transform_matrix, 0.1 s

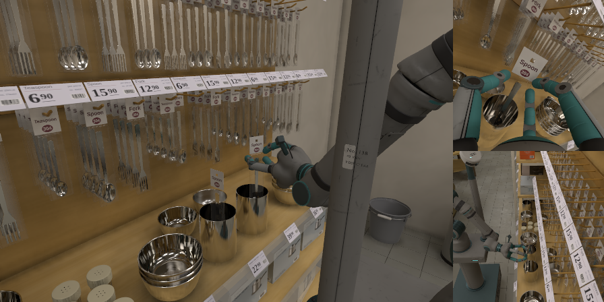R 253 538 271, 36 93 -4, 93 -36 0, 39, tips 0 -53 182, 15 11 180, -12 11 179. Camera -432 88 552, 71 63 -31, 66 -75 -1
matrix: 0.013 0.934 0.356 0.253 0.035 -0.356 0.934 0.538 0.999 0.000 -0.038 0.271; gripper: 0.039; thumb: 0.000 -0.053 0.182; index: 0.015 0.011 0.180; middle: -0.012 0.011 0.179

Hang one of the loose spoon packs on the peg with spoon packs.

matrix: 0.020 0.949 0.315 0.252 0.053 -0.315 0.948 0.558 0.998 -0.003 -0.057 0.324; gripper: 0.024; thumb: 0.000 -0.033 0.177; index: 0.012 -0.001 0.176; middle: -0.010 -0.002 0.175
